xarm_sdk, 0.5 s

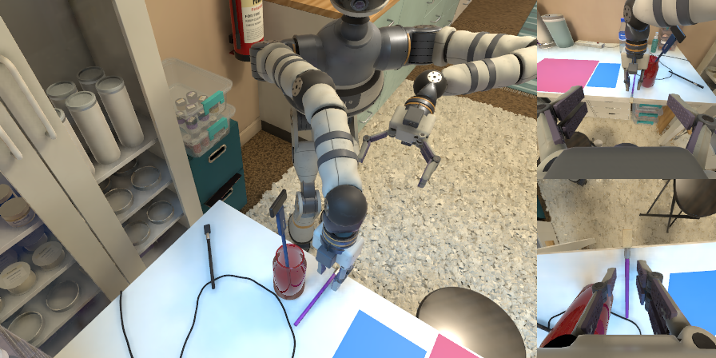R 589 -175 41, 0 0 -100, 76 65 0, 32. L 462 -30 195, 71 -60 -37, -64 -76 0, 120. Camera 929 -340 734, -67 8 -74, 15 99 -3
right.set_servo_cartesian([588.7, -174.7, 41.5, -179.8, -0.1, 130.7])
right.set_gripper_position(229)
left.set_servo_cartesian([461.8, -30.2, 194.8, 179.9, -68.0, -40.0])
left.set_gripper_position(850)

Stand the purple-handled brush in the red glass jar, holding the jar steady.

right.set_servo_cartesian([589.4, -174.5, 15.9, -179.8, 0.0, 130.3])
left.set_servo_cartesian([461.7, -30.2, 194.9, 179.8, -68.0, -40.0])
